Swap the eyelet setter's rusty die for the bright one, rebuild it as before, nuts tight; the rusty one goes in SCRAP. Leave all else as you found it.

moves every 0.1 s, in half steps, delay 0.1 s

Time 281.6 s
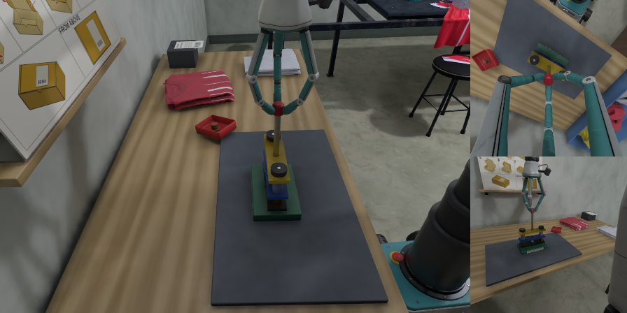C540 R514576377500600500499500400017t500484699i513507698m487507698e547489458

R503512496
R503512496
R504512498
R504512498
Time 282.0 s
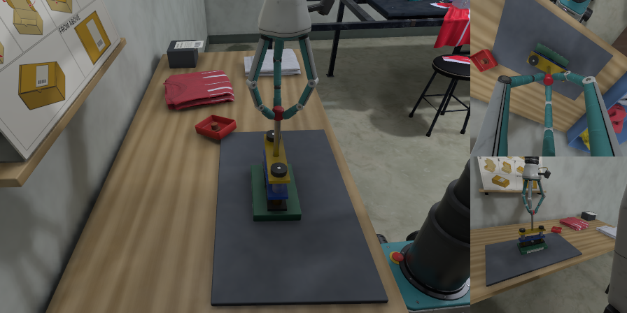C540 R514578376500600500499500400017t500484699i513507698m487507698e546490458

R503514496
R503514496
R503512496
R504512498
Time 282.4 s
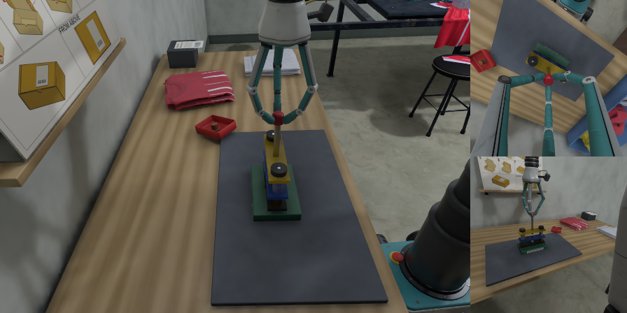C540 R514581376500600500499500400017t500484699i513507698m487507698e546491458

R504512498
R501512497
R501512497
R501512497
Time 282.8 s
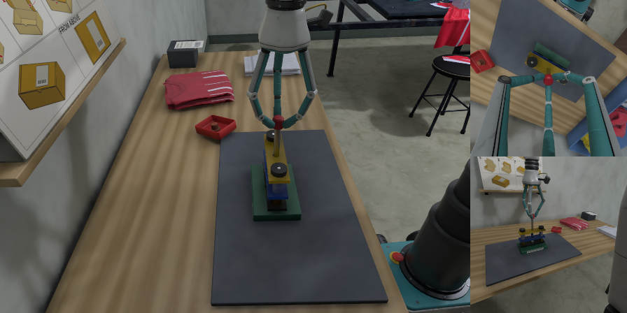C540 R514583376500600500499500400017t500484699i513507698m487507698e545492458

R504512498
R504512498
R504512498
R502512499
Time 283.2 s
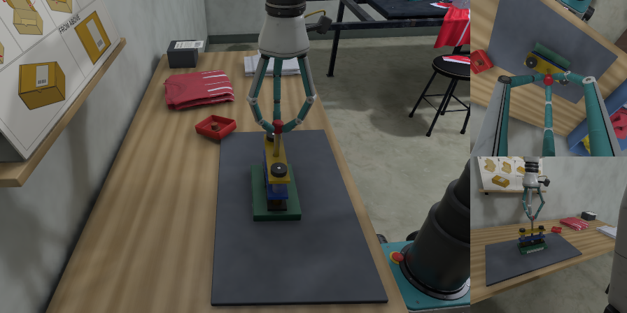C540 R514586376500600500499500400017t500484699i513507698m487507698e545493458

R501512497
R501512497
R503512496
R504512498
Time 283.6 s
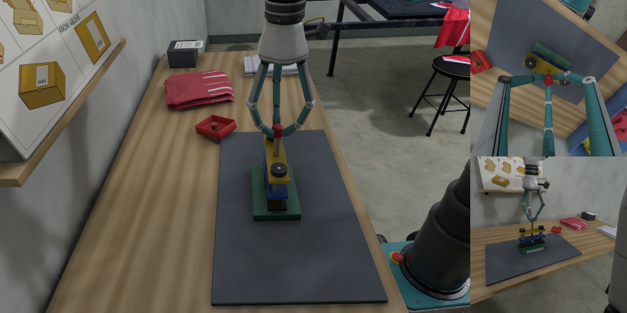C540 R514588376500600500499500400017t500484699i513507698m487507698e544494457

R504512498
R502512499
R502512499
R502514499
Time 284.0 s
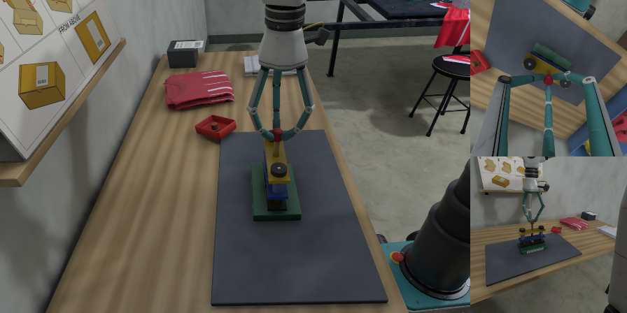C540 R514591376500600500499500400017t500484699i513507698m487507698e543495457

R504512498
R504508498
Ri488494495m512494496
hold
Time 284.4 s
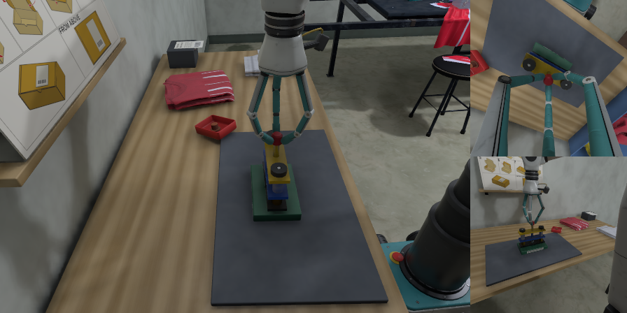C540 R514593376499600500499500400017t500484699i512507698m487507698e543496457

hold
R502502499t500504499i494497498m506497498
Rt500499500i500500501m500499500
Ri501500500m499500500
R502496499
R501478497t500499500i500500499m500501500
R504454498i501501500m499501500
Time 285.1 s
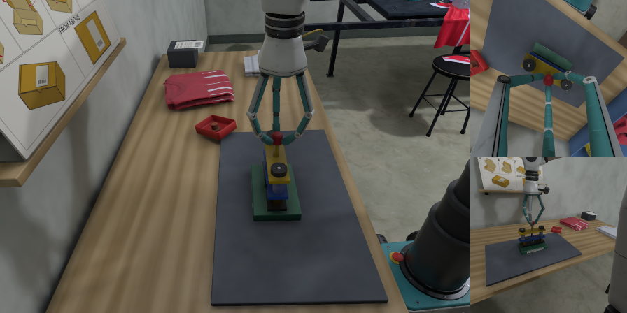C540 R514593376500600500499500400020t500483699i514508699m486508699e543496457

R512424497t500492500i508505500m493504500e518464509
R528406498t500487501i512507501m488507501e523456511
R558410497t500483501i515509501m484509501e530448517
R590428497t500484500i515509500m485509500
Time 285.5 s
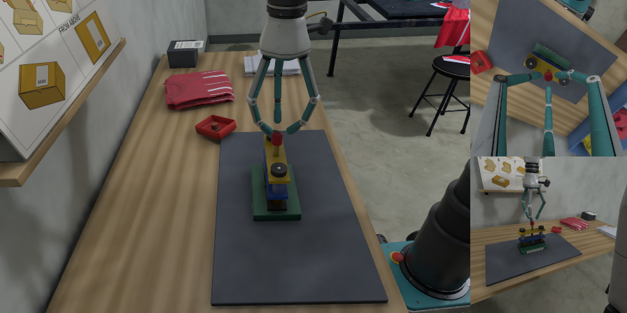C540 R515584376499600500499500400037t500474699i522512699m479512699e545492458

R609448497i510506500m490506500
R612462498t500495500m495503500
R594472498
R572480499
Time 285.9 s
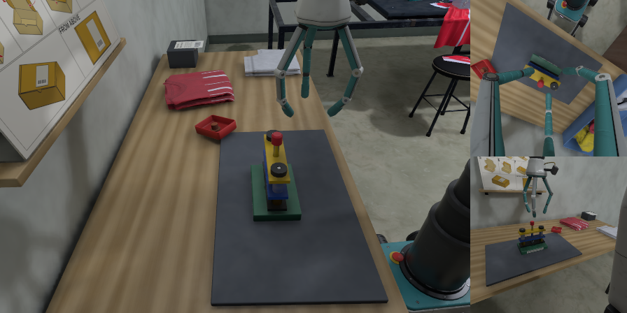C540 R530574376499600500499500400070t500458699i536521699m464521699e550484461

R544488499i501500500
hold
hold
hold
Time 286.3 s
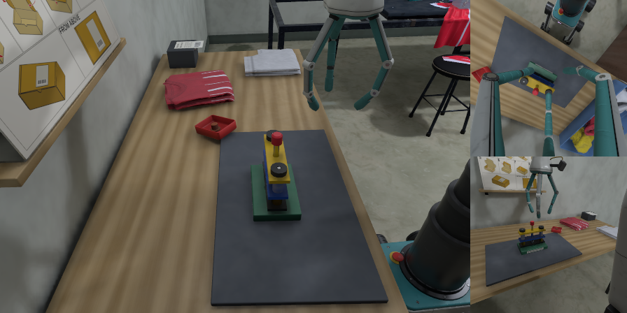C540 R539572376499600500499500400071t500458700i536521699m464521699e552482462

hold
hold
hold
hold
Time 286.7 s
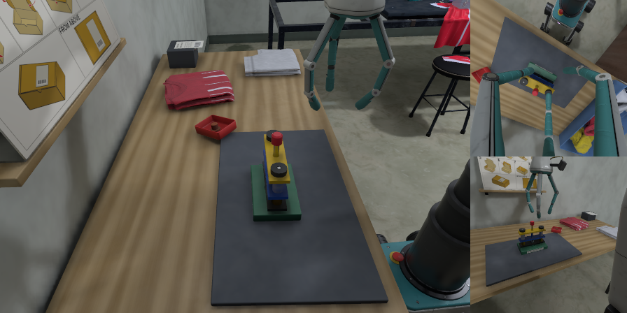C540 R539572376499600500499500400071t500458700i537521699m464521699e552482462

hold
hold
hold
